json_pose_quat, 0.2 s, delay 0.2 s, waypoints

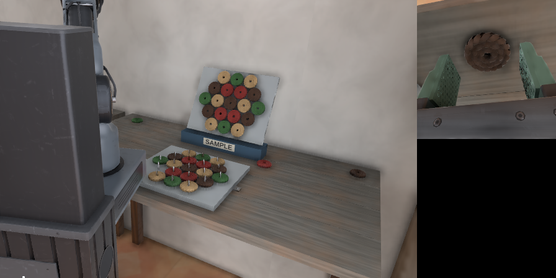R 316 117 40, 0 0 -100, 34 94 0, 68. Base. Camera -614 -343 524, 93 7 -37, 10 -99 6
{"arm": {"position": [0.316, 0.117, 0.040], "rotation": [0.002, 0.174, 0.985, 0.000], "gripper": 0.068}, "base": [0.000, 0.000, 0.000]}

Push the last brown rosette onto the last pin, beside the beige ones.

{"arm": {"position": [0.318, 0.117, 0.025], "rotation": [0.002, 0.173, 0.985, 0.001]}}
